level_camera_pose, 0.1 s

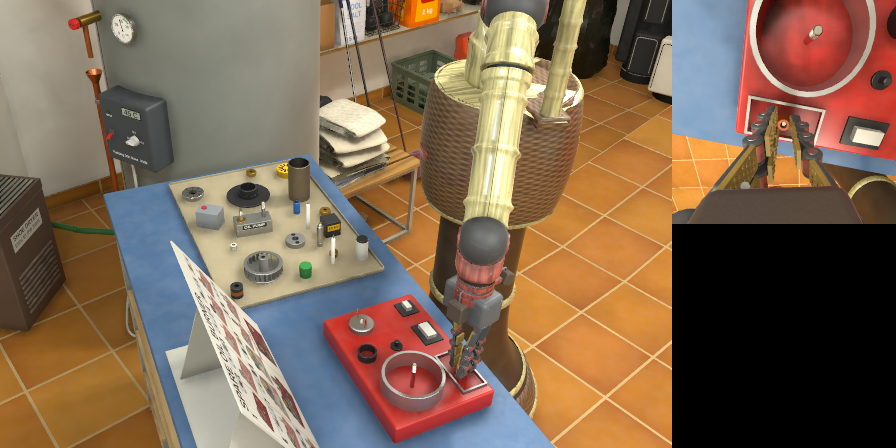R 252 923 890, 0 100 0, -63 0 77, 15. Base. Camera 997, 1 57 82, 100 -2 0
R563731473500600500437500577015 B500500500

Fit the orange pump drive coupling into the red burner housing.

R563731473500600500437500577023
